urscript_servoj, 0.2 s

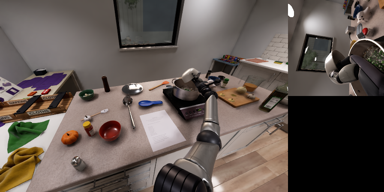R joints 152 116 84 48 -59 -36 55, 240 -814 1185, 83 -9 55, 18 -89 -42, 0, tips 13 34 104, 18 46 106, 3 41 104, -9 41 101. Torso joints 777. Base. Head -51 35. Camera 104 -73 1467, 51 -63 -58, -78 -63 0
servoj([2.6560, 2.0325, 1.4594, 0.8426, -1.0264, -0.6321, 0.9682])
rq_move(255)
set_thumb([0.013, 0.034, 0.104])
set_index([0.018, 0.046, 0.106])
set_middle([0.003, 0.041, 0.104])
set_ring([-0.009, 0.041, 0.101])
set_torso([0.777])
set_base([0.000, 0.000, 0.0000])
set_head([-0.8954, 0.6182])

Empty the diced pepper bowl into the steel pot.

servoj([2.6215, 2.0348, 1.4588, 0.8606, -1.0152, -0.6126, 0.9540])
rq_move(254)
set_thumb([0.012, 0.071, 0.079])
set_index([0.014, 0.016, 0.089])
set_middle([0.003, 0.038, 0.102])
set_ring([-0.009, 0.034, 0.098])
